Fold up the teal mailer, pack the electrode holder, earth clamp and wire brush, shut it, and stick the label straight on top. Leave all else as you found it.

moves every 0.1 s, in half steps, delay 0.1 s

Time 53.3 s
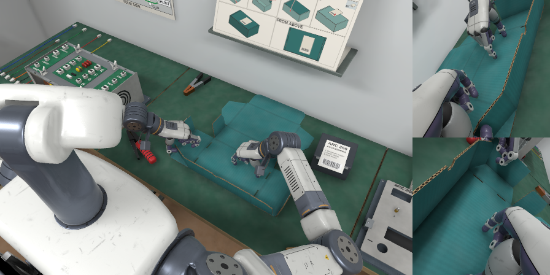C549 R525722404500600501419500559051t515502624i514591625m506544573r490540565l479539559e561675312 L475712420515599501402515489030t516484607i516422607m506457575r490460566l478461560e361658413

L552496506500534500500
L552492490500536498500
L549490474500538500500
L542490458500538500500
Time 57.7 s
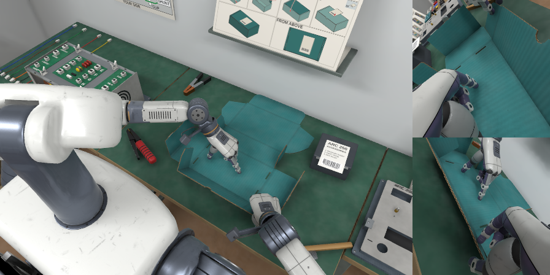C549 R528714357499599516493484598013t515527624i515566625m507544574r491540566l479539560e567663250 L507723410501600500417501556073t515514622i515395624m506457575r490460566l478461560e408667422

R540468548500490500500 L498524502500500502500
R540470552500488500500 Lt499496501
R537480558500484500500
R527490557500480500500t499501500 Lt499496501i501499499
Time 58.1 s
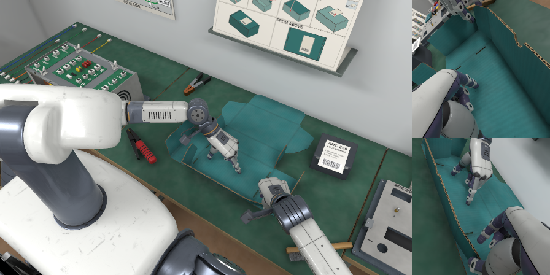C549 R535709367498599516486484598014t516526625i515566625m507544574r491540566l479539560e570663258 L507723410501600500417501556073t516514622i515395624m506457575r490460566l478461560e408667422

R515496555500476500500 Lt499495501
R502496554500468500500
R488494551500464500500t498503499 L498524500i500502501
R472492545500464500500 Lt498494502i500504502
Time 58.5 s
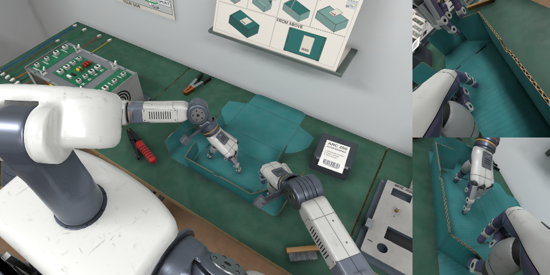C549 R537707378495599515466484593015t516526625i515566625m507544574r491540566l479539560e572665269 L507723410501600500417500556074t516514622i516394623m506457575r490460566l478461560e408667422

R458490536500462500500 Lt498494501i500507502
R447490522500462500500t499503499 Li500509502
R440492511500462500500 Li500509503
R436498501500462502500 Lt498493501i501511503
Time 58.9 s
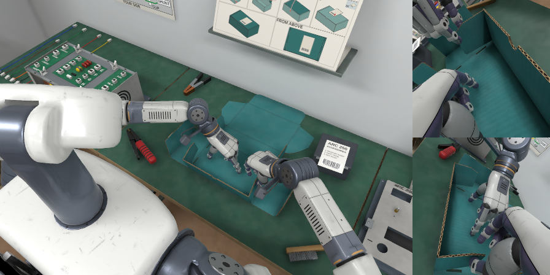C549 R527705384491599513442484580013t514527624i515566625m507544574r491540566l479539560e572667281 L507723410501600500417501556073t516514622i515395623m506457575r490460566l478461560e408667422

R440504493498464502500 Li501513504
R447512486498468500500t501502500 Li501514503
R455516484500476500500 Lt497494501
R463518482500484502500 Lt497493501i500513503
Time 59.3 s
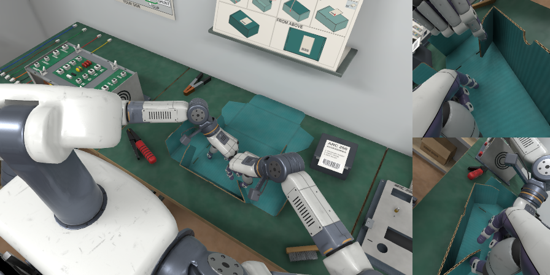C549 R514706381489599510423485562013t514528624i515566625m507544574r491540566l479539560e571670288 L507723410501600500417501556073t516514622i516396624m506457575r490460566l478461560e408667422

R483500485498490502500t502502500
R512456495
R546434500t502501500
R578450496498502498500t501500500 Lt497493502
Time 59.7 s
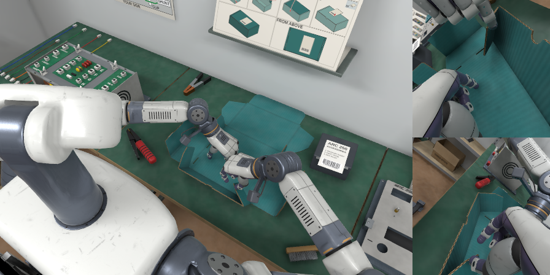C549 R512701379487599509420484558011t515529624i515566625m507544574r491540566l479539560e571669289 L507723410501600500417501556073t515514622i515396624m506457575r490460566l478461560e408667422

R600478489t500498500
R606492487 Lt497492502
R608500487498502498500e512470463 Lt497492502i501512503
R606502487
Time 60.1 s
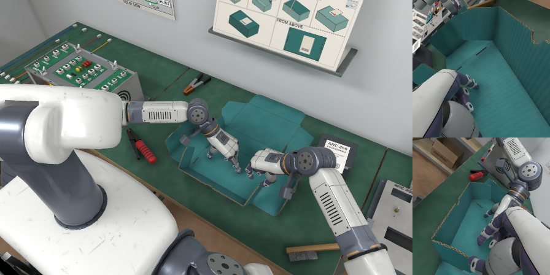C549 R532696376489599509420486559012t515528624i515566625m507544574r491540566l479539560e575662282 L507723410502600500417502556073t515515622i515397624m506457575r490460566l478461560e408667422

R602506487498502498500
R598512487498502498500 Lt497493501
R578526492498502498500
R540548500
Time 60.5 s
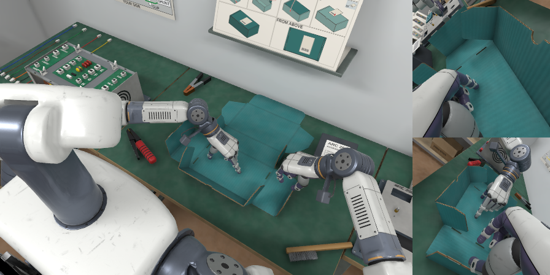C549 R553697372490599508421487560013t515527624i515566625m507544574r491540566l479539560e576658277 L507723410501600500417501556072t515514622i515397624m506457575r490460566l478461560e408667422

R510564506 Li501512503
R498568508
R496556508
R498528506
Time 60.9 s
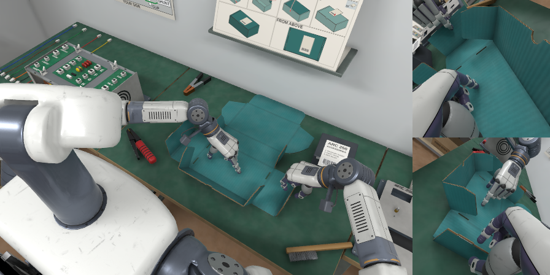C549 R555710373490599508421488560013t515527624i515566625m507544574r491540566l479539560e574662277 L507723410501600500417501556072t515514622i515396624m506457575r490460566l478461560e408667422

hold
R502502502
hold
hold
